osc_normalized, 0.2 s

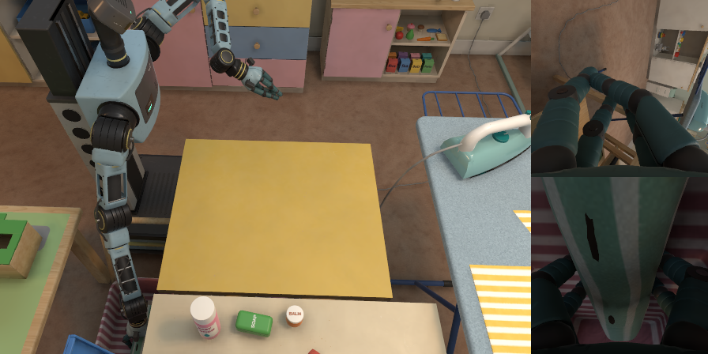R 89 -631 236, -5 -26 -96, 100 1 -5, 57, tips 19 -37 131, 19 36 131, -19 38 131, -19 -38 131. L 528 123 760, 82 0 -57, 57 0 82, 0, tips 19 -22 123, 19 -31 139, -19 -10 140, -19 10 140. Base. Camera 547 -1003 1795, -3 58 -81, 100 5 0

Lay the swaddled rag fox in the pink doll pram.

[0.002, -0.001, 0.007, 0.000, 0.000, 0.000, -0.64, 0.000, -0.037, 0.000, 0.000, 0.050, -0.005, 0.000, 0.048, -0.005, 0.000, -0.051, -0.009, 0.000, 0.000, 0.000, 0.000, 0.000, 0.000, 1.00, 0.000, 0.000, 0.000, 0.000, 0.000, 0.000, 0.000, 0.000, 0.000, 0.000, 0.000, 0.000, 0.000, 0.000, 0.000]
